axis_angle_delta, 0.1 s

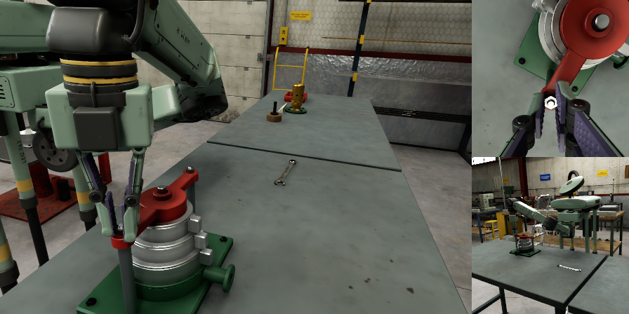R 591 -298 161, 0 1 -100, 89 45 0, 11. Base. Camera 790 -538 359, -25 89 -38, 96 28 4

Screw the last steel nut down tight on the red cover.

position: 0.2 0.1 0.1; rotation: -0.02 -0.71 0.70 0.7; gripper: 2.1
